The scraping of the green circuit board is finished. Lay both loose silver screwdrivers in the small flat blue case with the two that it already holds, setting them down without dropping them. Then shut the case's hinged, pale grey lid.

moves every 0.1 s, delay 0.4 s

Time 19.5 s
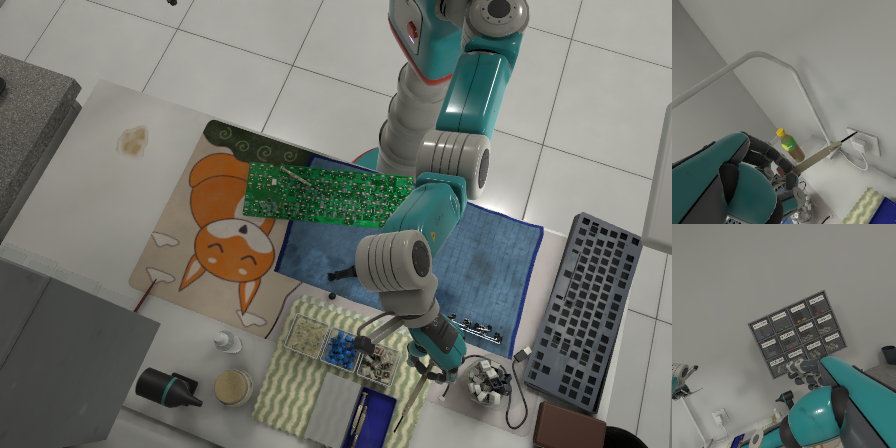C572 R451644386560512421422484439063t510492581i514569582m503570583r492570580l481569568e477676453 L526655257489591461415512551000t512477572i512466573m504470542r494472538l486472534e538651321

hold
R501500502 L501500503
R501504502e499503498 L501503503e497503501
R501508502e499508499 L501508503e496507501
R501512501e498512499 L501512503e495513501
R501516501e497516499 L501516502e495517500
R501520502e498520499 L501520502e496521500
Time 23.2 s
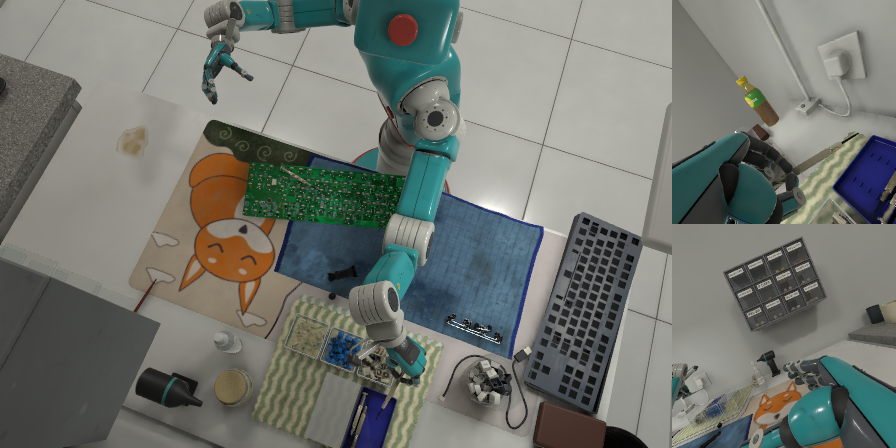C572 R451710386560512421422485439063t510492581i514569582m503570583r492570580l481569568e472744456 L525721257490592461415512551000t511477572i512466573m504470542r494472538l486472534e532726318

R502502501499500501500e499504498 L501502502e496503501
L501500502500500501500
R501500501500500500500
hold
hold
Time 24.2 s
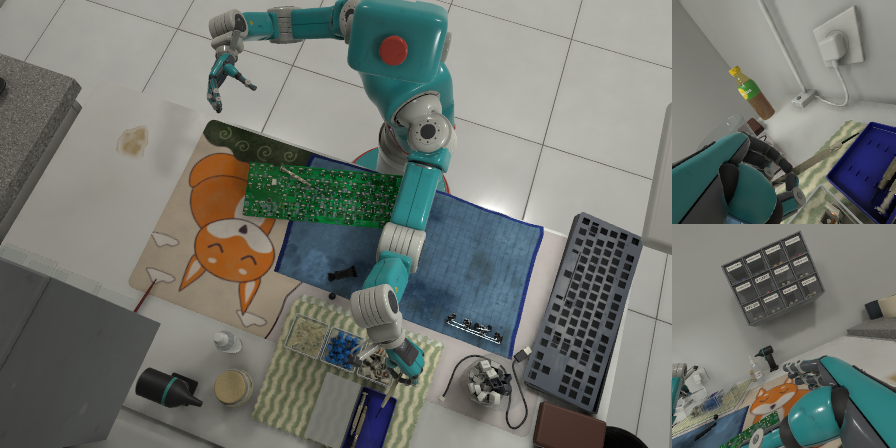C572 R452716387560512421422484439063t510492581i514569582m503570583r492570580l481569568e471750456 L526728257489592461415511551000t511477572i512466573m504470542r494472538l486472534e530733317

L494518487503498511500
L496520493
L497520498
L498517500
L500512501
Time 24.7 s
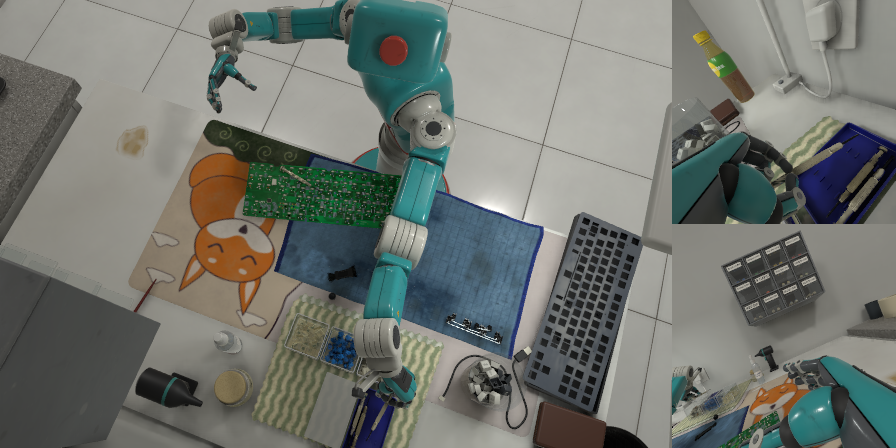C572 R452716386560512421422484439063t510492581i514569582m503570583r492570580l481569568e471750456 L521736248471590466412489546000t511477572i512466573m504470542r494472538l486472534e529723317

L501508502500500501500
L501505503
hold
Lt501494497i501505497
hold
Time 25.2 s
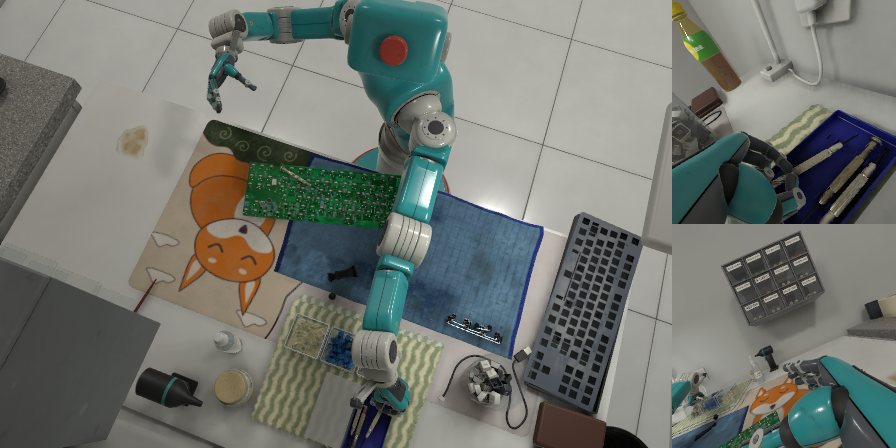C572 R452716386560512421422484439063t510492581i514569582m503570583r492570580l481569568e471750456 L520745245468589467412485546000t511477572i512466573m504470542r494472538l486472534e530719317

hold
hold
hold
hold
hold
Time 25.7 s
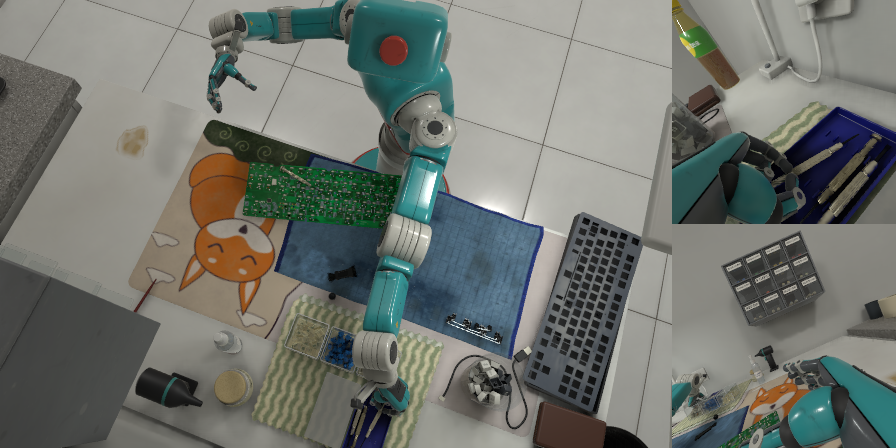C572 R452716386560512421422484439063t510492581i514569582m503570583r492570580l481569568e471750456 L520746245467589467412484546000t511477572i512466573m504470542r494472538l486472534e530720317

Lt501497499i501503499
Lt500499500i500501500
Lt500502500i500498500
Lt500504500i500496500
Lt500505500i499495500
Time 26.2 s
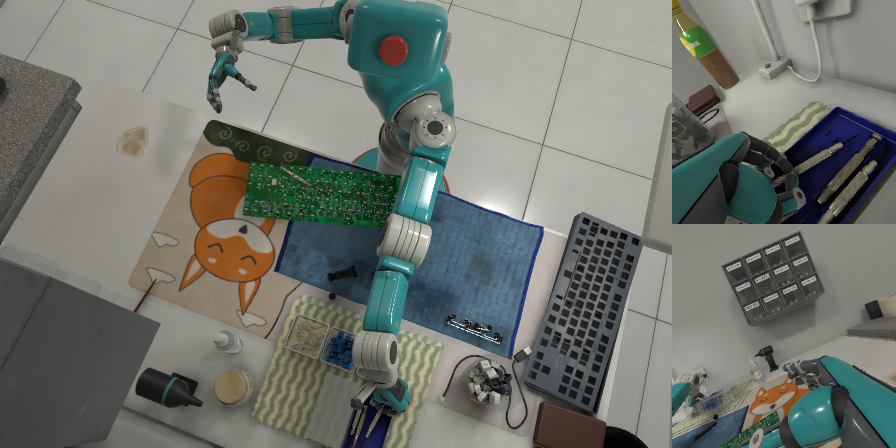C572 R452716386560512421422484439063t510492581i514569582m503570583r492570580l481569568e471750456 L520746245467589467412484546000t511477572i512466573m504470542r494472538l486472534e530720317

Lt500502500i499494500m500501503r500501502l500500502
hold
L501500503i499496500l500500501
Li499497500m500500501r500500501l500501501
Lr500500501
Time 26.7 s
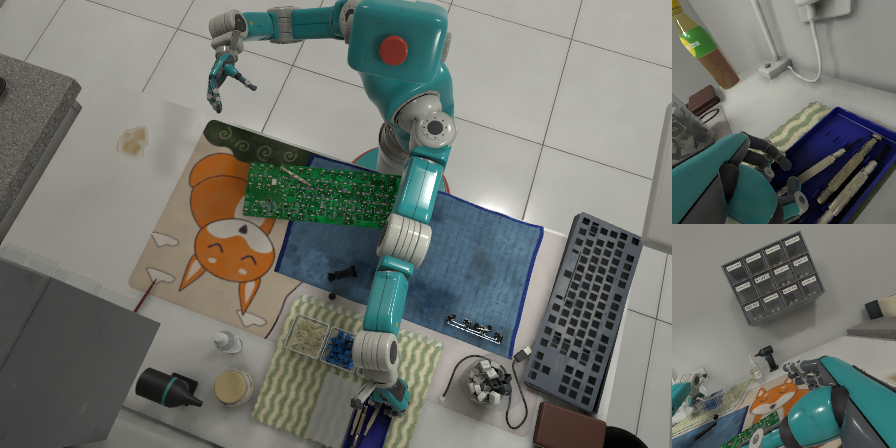C572 R452716387560512421422484439063t510492581i514569582m503570583r492570580l481569568e471750456 L520745245467589467412484546005t511481572i512462573m504470542r494472538l486472534e530720317

L501498503
L501495504i500498500
L502489505i500499500
L503484506i500501500m500500502r500500501l500500501
L505479509499500498500m500500503r500500502l500501502
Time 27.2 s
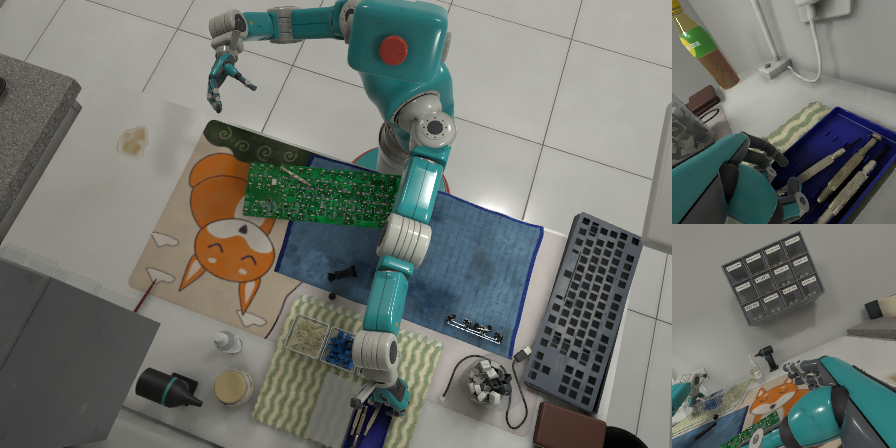C572 R452716387560512421422484439063t510492581i514569582m503570583r492570580l481569568e471750456 L519745245467589467412484546006t511481572i511458573m504471545r494473541l486473536e530720317

L506476513498500495500
L507476516498501492500r500500502
L509479520497503488500m500500501l500500501
L509482522496504486500
L509484522496503486500
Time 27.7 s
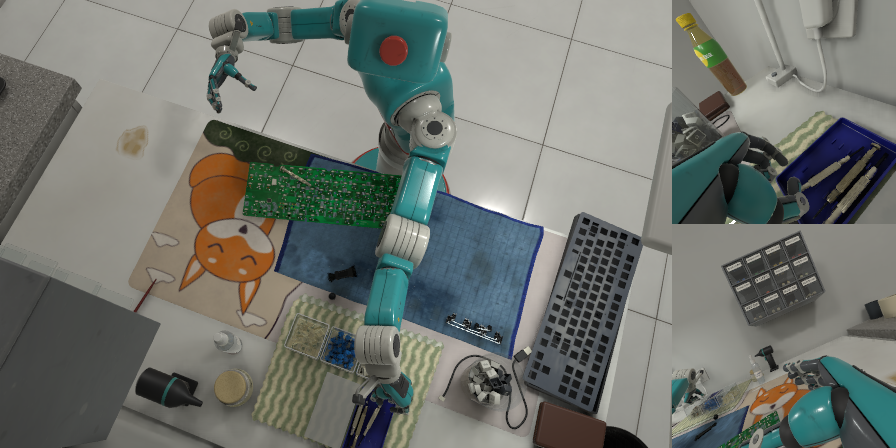C572 R452716386560512421422484439063t510492581i514569582m503570583r492570580l481569568e471750456 L521738247469589466412486546007t511481572i511457573m504471548r494473542l486474538e530721317

L507487517497502489500
L504493510498501494500
hold
hold
hold
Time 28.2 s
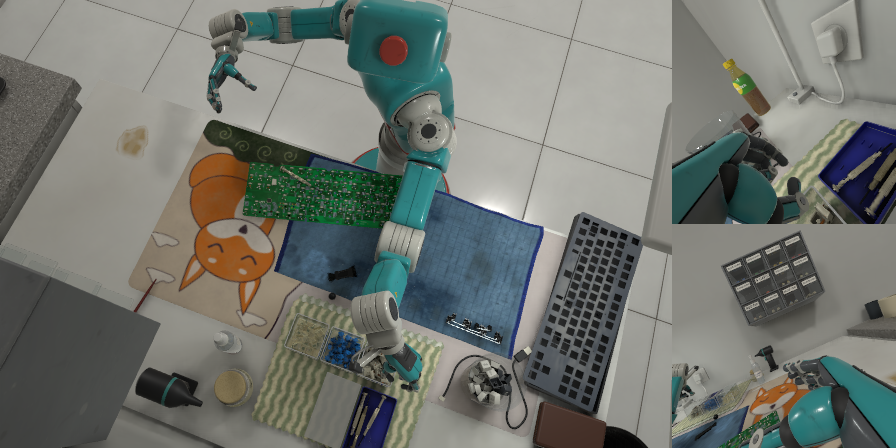C572 R452716387560512421422484439063t510492581i514569582m503570583r492570580l481569568e471750456 L525728257487592462414509550006t511481572i511457573m504471549r494473544l486474539e530731317

hold
hold
L501499500
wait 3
R501498502 L501497502
R501492502e500493498 L501492502e496492502
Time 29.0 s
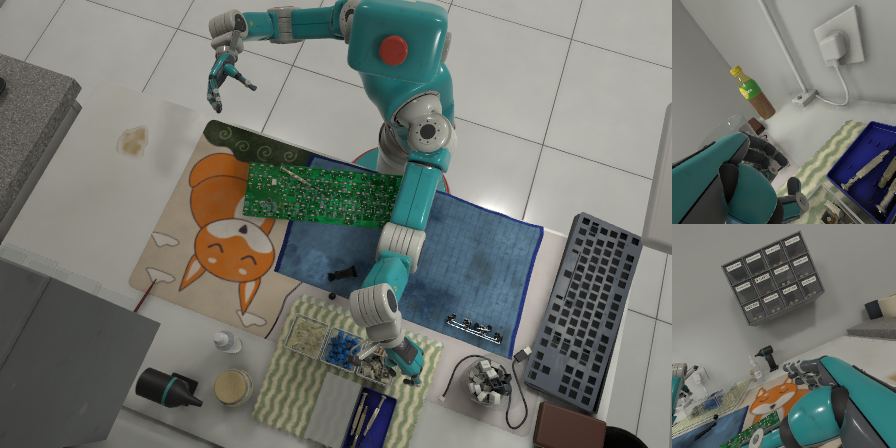C572 R452716387560512421422484439063t510492581i514569582m503570583r492570580l481569568e471750456 L526727258490592461414512550006t511481572i511457573m504471549r494473544l486474539e530733317

R501484502e501484498 L501484502e495483504
R502477501500500501500e501477497 L501477502e495475504
R502473501e500474496 L501472502e494471504
R501472501e499474496 L501472501e495470504
R500476501e501477497 L500476501e496474504
R501479501e502479497 L501478502e498476504
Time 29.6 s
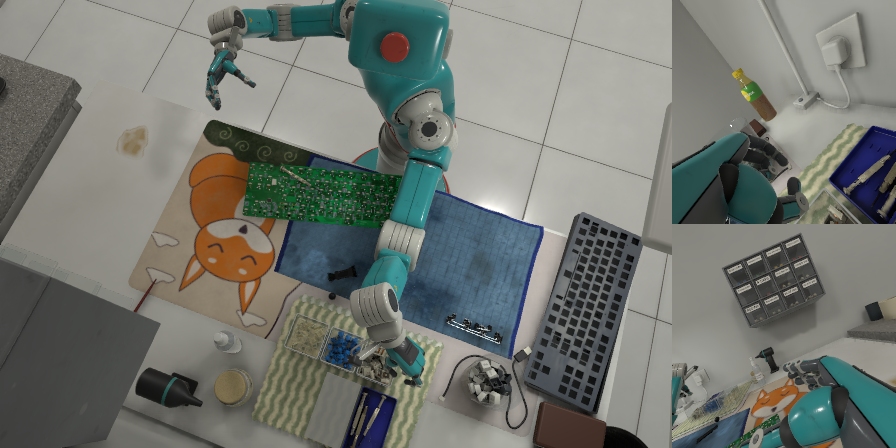C572 R451712387560512421422484439063t510492581i514569582m503570583r492570580l481569568e471747456 L526724258490592461414512550006t511481572i511457573m504471549r494473544l486474539e529729318

R501480501e502479498 L501479502e498477503
R501480501e502479498 L501480501e498477503
R500481501e502480497 L500481501e498477504
R500485501e504482498 L500485501e498481504
Re503489498 Le498489503
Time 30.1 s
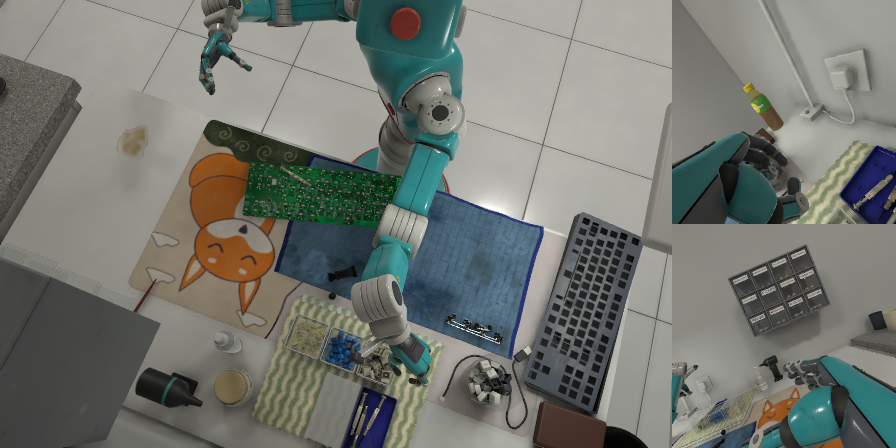C572 R452699387560513421422483439063t510492581i514569582m503570583r492570580l481569568e471734456 L526711258490592461414512550006t511481572i511457573m504471549r494473544l486474539e528715319

R500499501500500499500 L500498502
hold
hold
hold
hold
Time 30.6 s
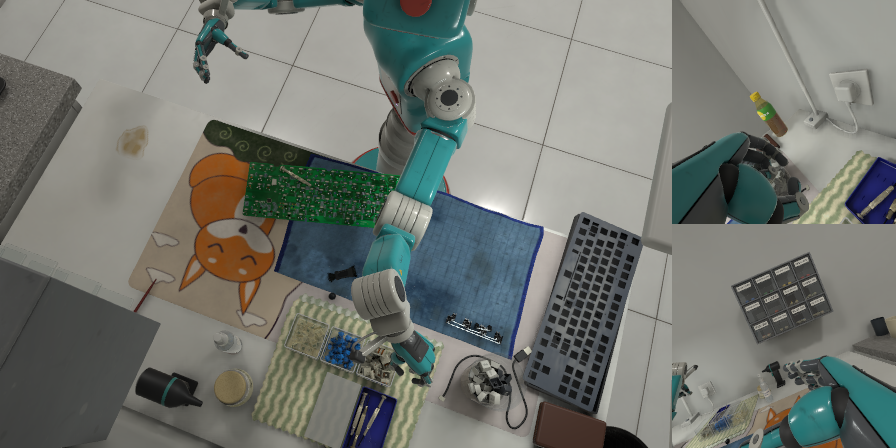C572 R452691387560513421422483439063t510492581i514569582m503570583r492570580l481569568e473725456 L526703257490592461414512550006t511481572i511457573m504471549r494473544l486474539e528705321

L501498501499501500500
L502496500497502499500
L503492497494503497500
L503488494491505496500
L502483492488507494500
L502477491484509492500
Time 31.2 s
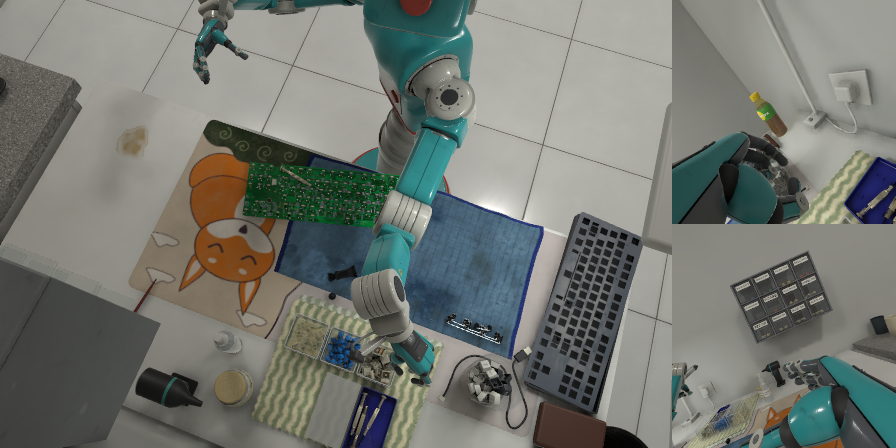C572 R451692387560512421422484439063t510492581i514569582m503570583r492570580l481569568e473725456 L526702257490591461415513551006t511481572i511457573m504471549r494473544l486474539e528705321

L501471490480510489500
L498465491477512487500
L494460494475514484500
L489456499472516481500e512505497
L483454504469517479500
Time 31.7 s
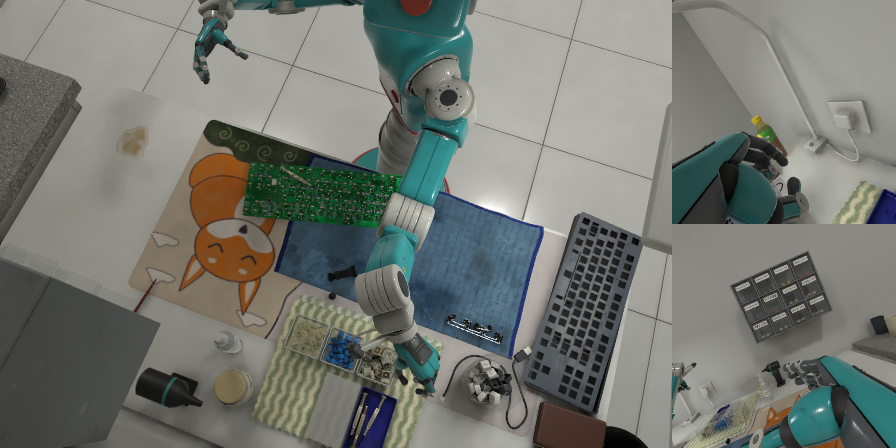C572 R451692387560512421422484439063t510492581i514569582m503570583r492570580l481569568e473725456 L526695253493584446422530556006t511481572i511457573m504471549r494473544l486474539e529706320

L476456509468518478500
L471462512469518478500
R501499501 L468473511471517479500
L467486508474517481500e503505500
L467497505477517482500e499506501
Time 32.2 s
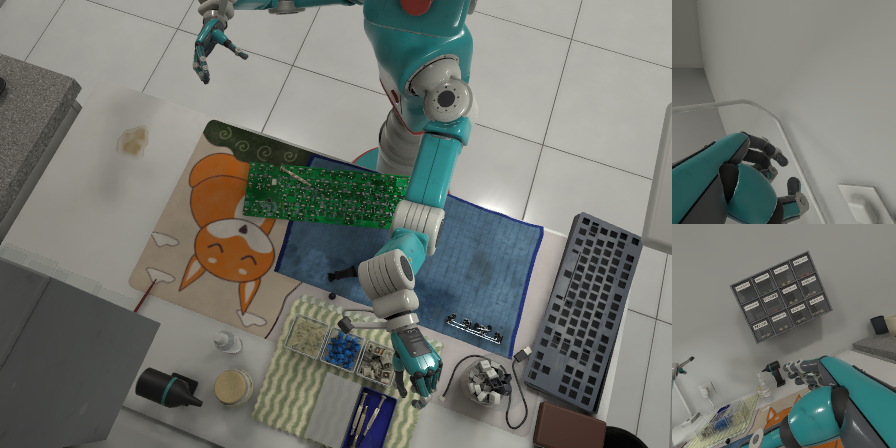C572 R451691387560512421422484439063t510492581i514569582m503570583r492570580l481569568e473725456 L520671250495546412458579544006t511481572i511457573m504471549r494473544l486474539e536709319

L465507505480519482500
L462517507482522481500
L459527511484525480500
L454541519488530477500
L445559532493537474500e496509504
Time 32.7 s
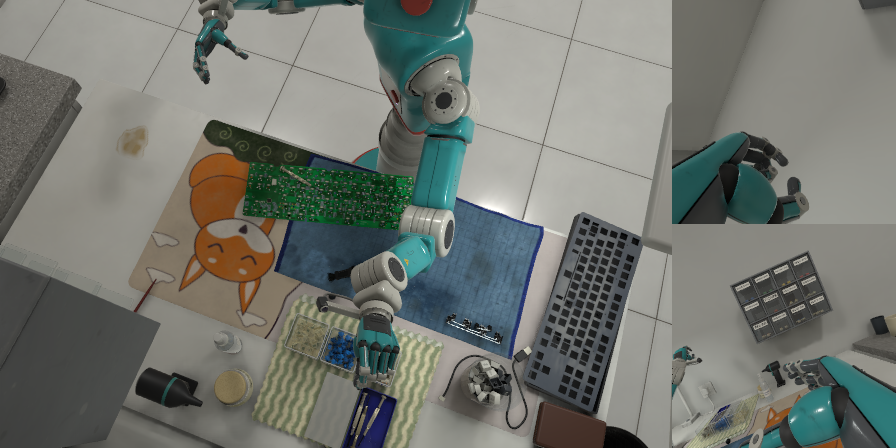C572 R451691386560512421422484439063t510492581i514569582m503570583r492570580l481569568e473725456 L504661253477509403496599510006t511481572i511457573m504471549r494473544l486474539e539711318

L434586553501547471500e490515507
L425611584515558470500
L429601607522558474500
L443560615514552480500e472507514
L459521613498548487500e469493511
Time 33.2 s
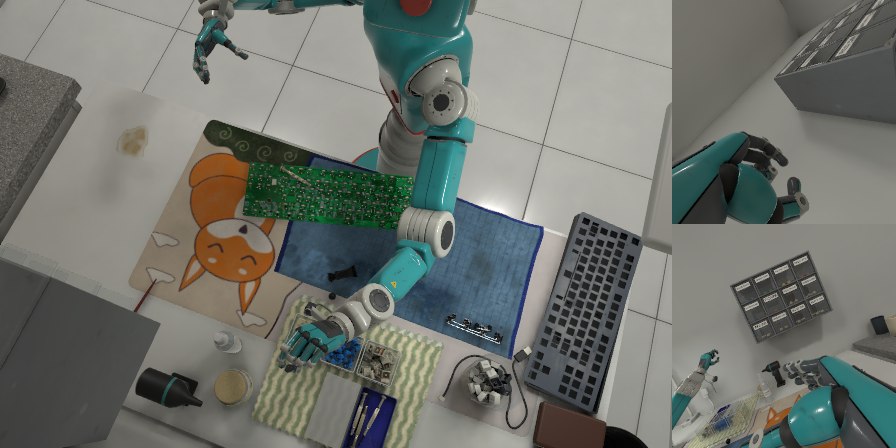C572 R451691386560512421422484439063t510492581i514569582m503570583r492570580l481569568e473725456 L475684263428508431534591475006t511481572i511457573m504471549r494473544l486474539e538717320

L475503606487546491500e469483508
L489500597483545492500e469479508
L501503587481543491500e471477509
L512507575480541491500e474475510
L520511561479538490500e477475511
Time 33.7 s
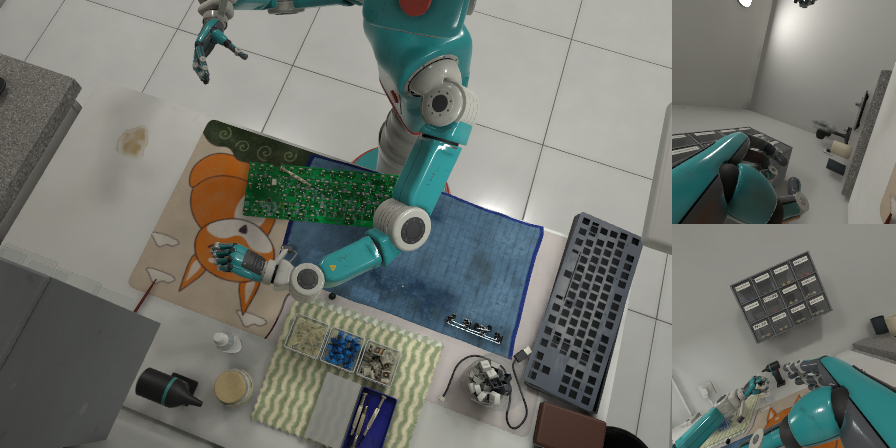C572 R451691387560512421422484439063t510492581i514569582m503570583r492570580l481569568e473725456 L445720313412546510538582457006t511481572i511457573m504471549r494473544l486474539e528722326

L526513547478535488500e478477512
L529514534478532487500e481476512
L531514521479529486500e483476512
L531513510479525485500e488478511
L530510501479521485500e488478511
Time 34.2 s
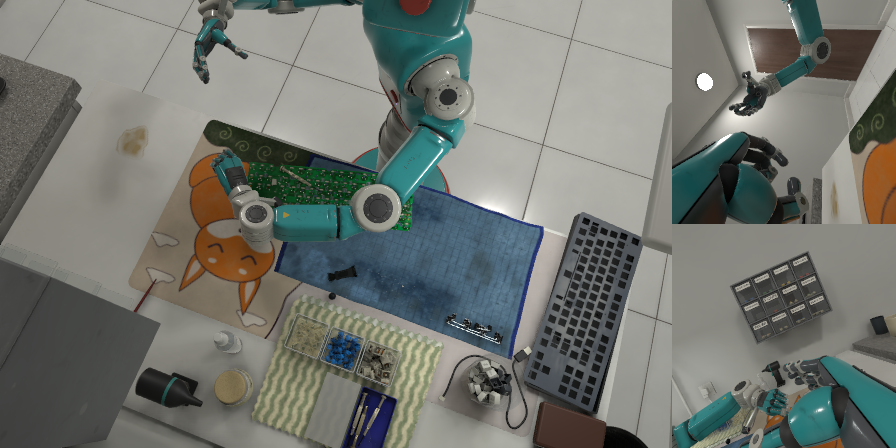C572 R451691387560512421422484439063t510492581i514569582m503570583r492570580l481569568e473725456 L447724356445570546501555417006t511481572i511457573m504471549r494473544l486474539e516710329

L528507493480518485500e491479511
L526504488481515486500e492483510
L524501485482512486500e494485509
Re499500498 L522498483484510487500e495485509
L519495483486508488500e496487509
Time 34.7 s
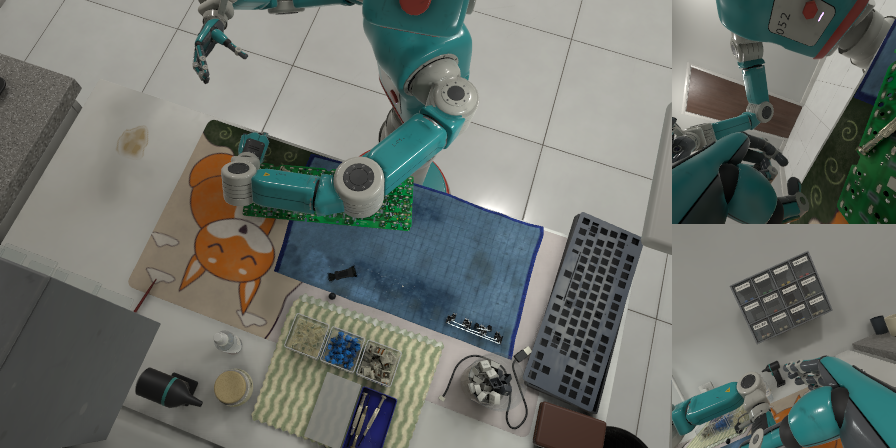C572 R451691387560512421422484439063t510492581i514569582m503570583r492570580l481569568e473725456 L463733365488594531467525409006t511481572i511457573m504471549r494473544l486474539e510698333

L517493484487506489500e495490508
L514493486489504491500e498491507
L512494488491502493500e498492506
L510494490492502494500e499495505
L508495492494501495500e496497506
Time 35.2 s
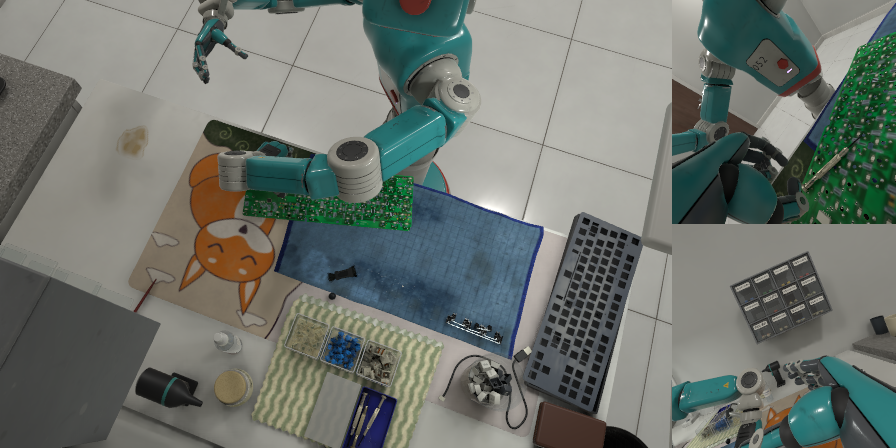C572 R451691387560512421422484439063t510492581i514569582m503570583r492570580l481569568e473725456 L475733356516599500451508413006t511481572i511457573m504471549r494473544l486474539e508689337

L506497495497501497500e498499504
hold
L503499500
hold
hold
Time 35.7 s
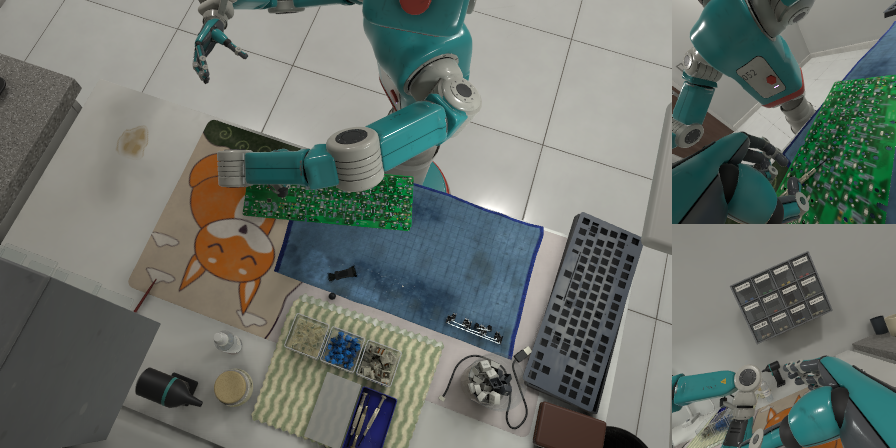C572 R451691387560512421422484439063t510492581i514569582m503570583r492570580l481569568e473725456 L480730350528594483448500415006t511481572i511457573m504471549r494473544l486474539e508684339

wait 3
L503500500
hold
hold
L501501501499500500500t500501500i500499500
L497508510498500498500t500502500i500498500e490513508
L492516520497500496500e484524514
Re499500497 L489522526497499495500e480530522
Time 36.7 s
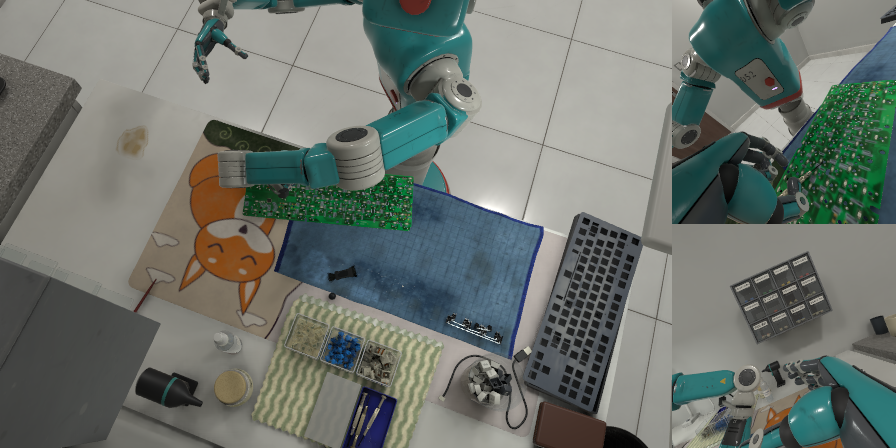C572 R451691387560512421422484439063t510492581i514569582m503570583r492570580l481569568e473725456 L481730349529594482447500415006t511481572i511457573m504471549r494473544l486474539e508683339

L489525526497499495500
L492523520497500496500
L497518512
L501510506
hold
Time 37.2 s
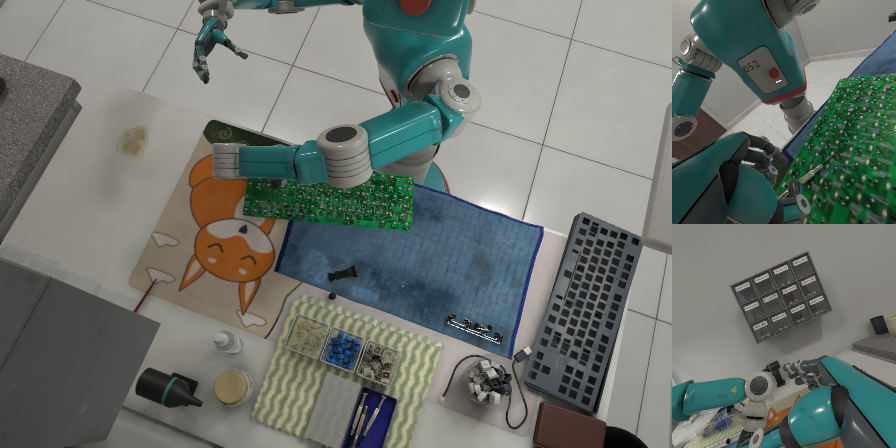C572 R451691387560512421422484439063t510492581i514569582m503570583r492570580l481569568e473725456 L477735356534592479447500415009t511482572i511456573m504471549r494473544l486474539e503690344

L503500500
hold
hold
L503500499
L504503498
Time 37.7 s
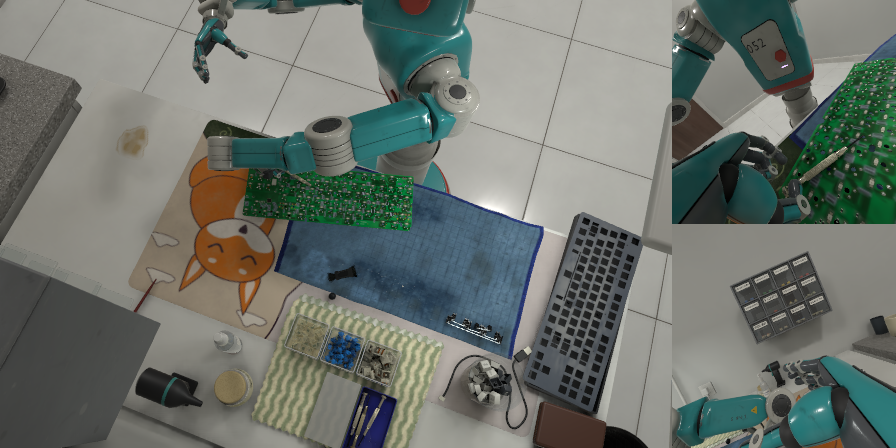C572 R451691387560512421422484439063t510492581i514569582m503570583r492570580l481569568e473725456 L474743362537590477447500415009t511483572i511455573m504471549r494473544l486474539e499698352

L505504498500501500500
L505505498
L504505498500501500500
L503505499
L503505500
L504505500
L504504499
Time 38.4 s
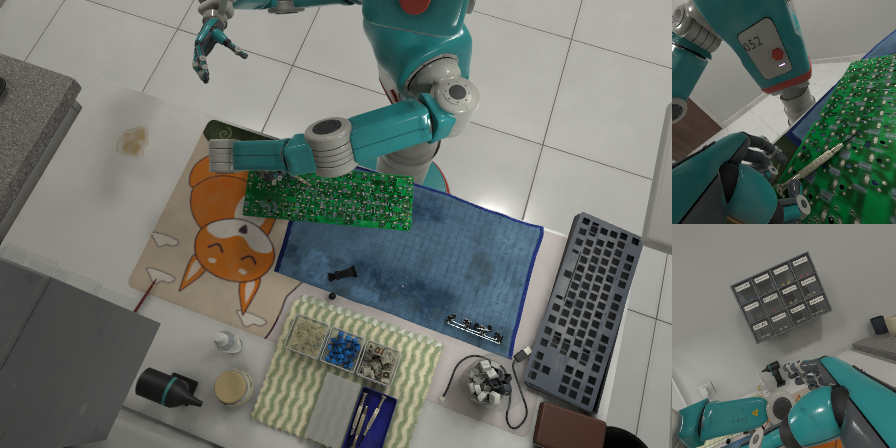C572 R451691387560512421422484439063t510492581i514569582m503570583r492570580l481569568e473725456 L475746361537590476447500415009t511483572i511455573m504471549r494473544l486474539e499700351

L504504499
L503503500
L503503500
L504499500
hold
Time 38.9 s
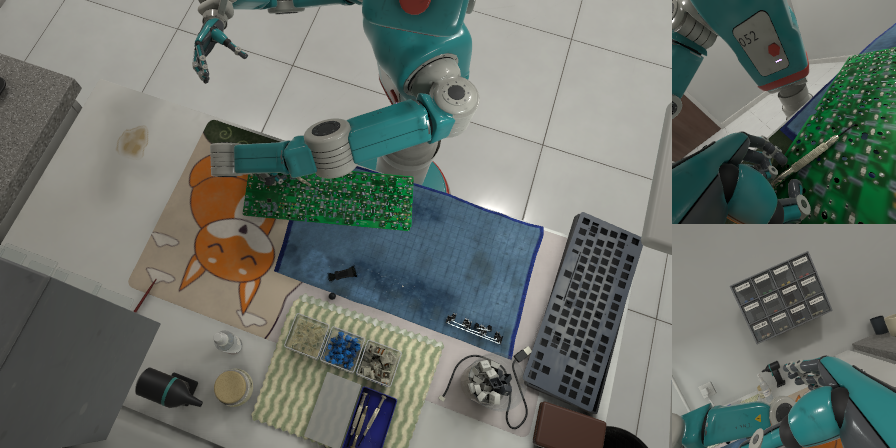C572 R451691387560512421422484439063t510492581i514569582m503570583r492570580l481569568e473725456 L475748361537590476446500416009t511483572i511455573m504471549r494473544l486474539e499701352

L503499500t499500501i499499501
Lt499501501
hold
hold
Lt500495500i501505500
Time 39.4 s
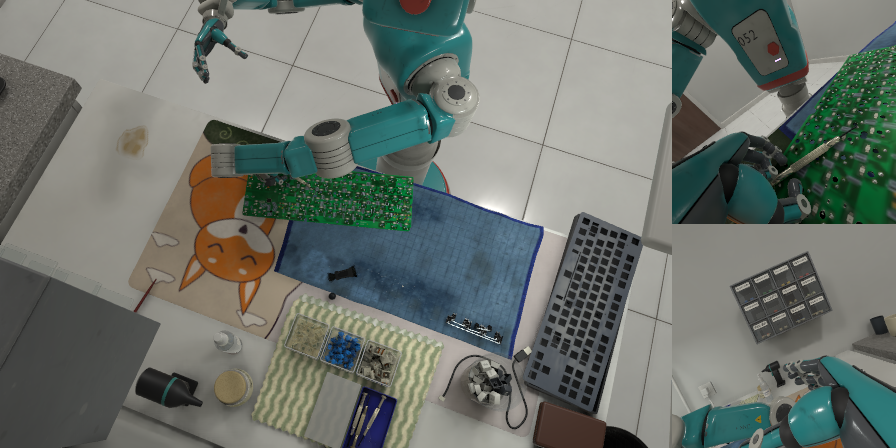C572 R451691387560512421422484439063t510492581i514569582m503570583r492570580l481569568e473725456 L475749361537590476446500416009t512482572i511456573m504471549r494473544l486474539e499702352

L504500500
L504501500i501505500
Li500505500
Li500505500
Lt499498500i500505499
L504501500t499497500i500500499
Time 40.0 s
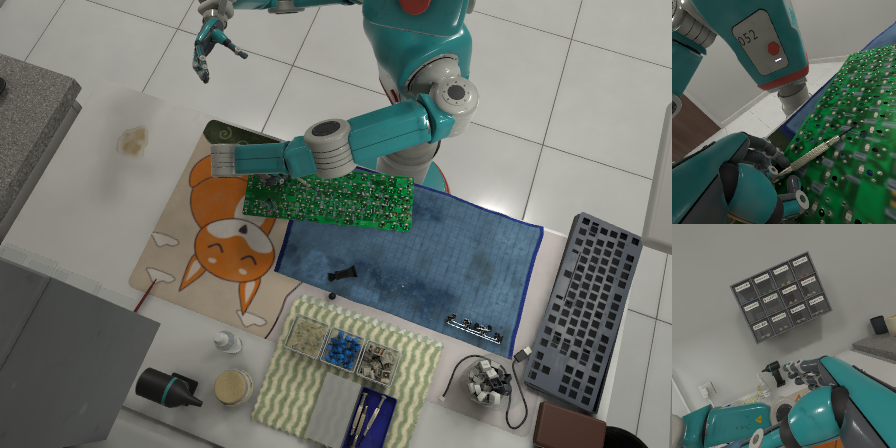C572 R451691387560512421422484439063t510492581i514569582m503570583r492570580l481569568e473725456 L475749361537590476446500416003t512479572i512460573m504471549r494473544l486474539e499702352

Lt499498500
Lt500499499i501504498
Lt500497498i502507497m500500498r500500498l501500498
hold
Li500505498m500500498
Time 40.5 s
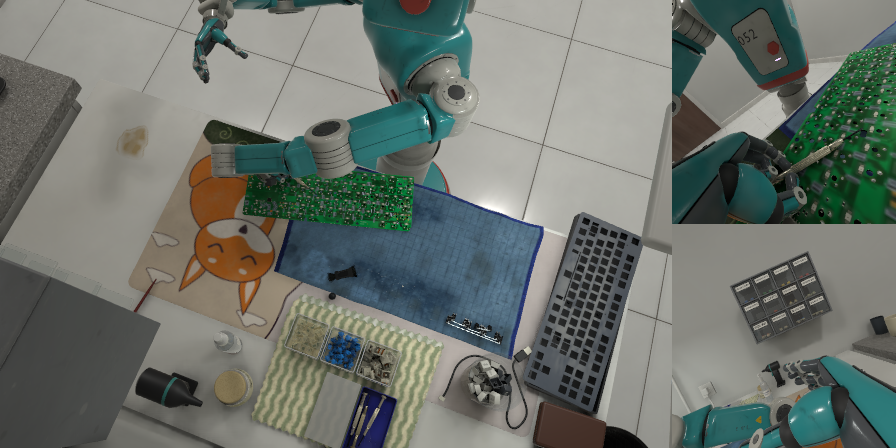C572 R451691387560512421422484439063t510492581i514569582m503570583r492570580l481569568e473725456 L475749361537590476446500416000t512477572i512463573m504471549r494473544l486474539e499702352

Lt500496499m500500498r500500498l500500498
Lm500500498
Lm500500498r500500498
L503499500
L503494500
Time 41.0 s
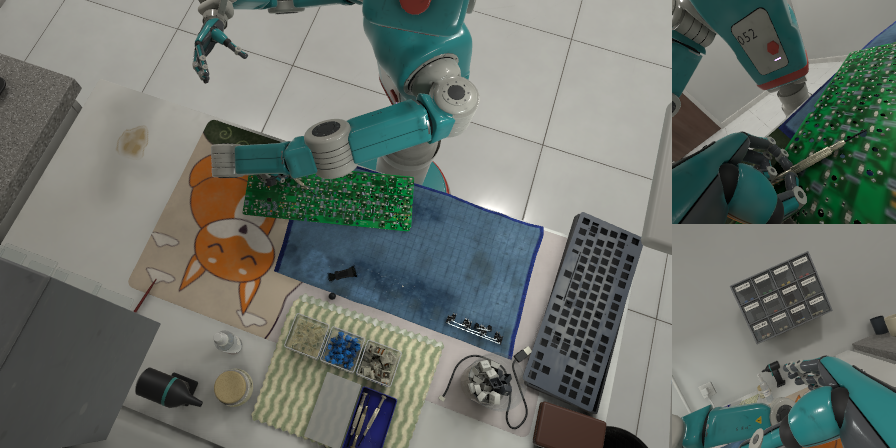C572 R451691387560512421422484439063t510492581i514569582m503570583r492570580l481569568e473725456 L475749361537590476446500416000t512477571i513465572m504471547r494473542l486474537e499702352

L504488499m500500498r500499499l500499499
L503479495500501500500t500497499i500502499
L502473491500502501500t500498499m500500499
L501475482500506506500m500500501l500500501
L500482473500510511500t500497499r499500501
